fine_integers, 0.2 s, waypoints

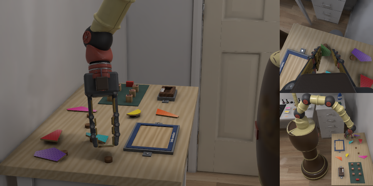R 595 5 49, -15 41 -90, 95 32 -1, 39. Base. Camera 330 1019 533, 16 -93 -32, -99 -16 -1
59530,536,4943,-16010,-22301,-3602,3863,0,0,0

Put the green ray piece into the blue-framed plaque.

58489,-482,5877,-17781,-21104,-2935,3576,23,-3,1
